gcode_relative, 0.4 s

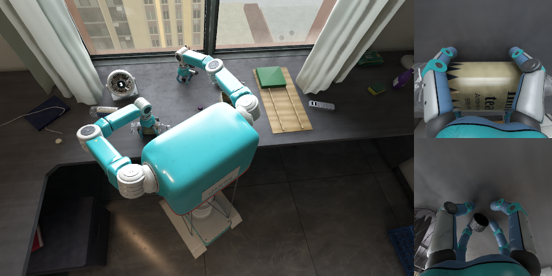R 629 -321 774, 0 -2 -100, 26 97 -2, 39, tips 0 -26 123, 26 0 123, 0 26 123, -28 0 123. L 426 58 779, 0 0 -100, 20 -98 0, 113, tips 0 63 123, 63 0 123, 0 -63 123, -63 0 123. Base. Camera -315 260 1930, 38 -33 -87, -60 -80 4

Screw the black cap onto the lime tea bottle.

T1 G91 G1 X-1.1 Y1.0 Z0.1 A0.2 B0.0 C0.0 S39.9
T2 G91 G1 X-0.4 Y0.0 Z-0.8 A0.0 B0.0 C0.0 S113.0
